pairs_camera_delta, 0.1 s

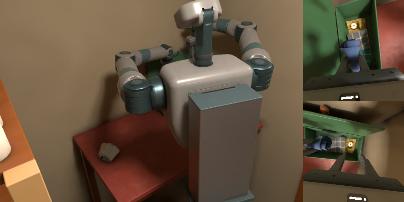R 298 -286 1771, 11 77 62, 85 -40 35, 59. L 140 -128 1773, 21 66 72, 54 54 -65, 31. Base. Camera 980, -7 -86 -50

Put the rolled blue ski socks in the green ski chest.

R: position x=-6 y=-35 z=-14 rotation rx=-0.7 ry=+0.2 rz=-0.1 | L: position x=+20 y=+9 z=+28 rotation rx=+2.0 ry=-0.1 rz=-0.1 grip=-1 | base forward=+0 left=+0 turn_left=+0.0
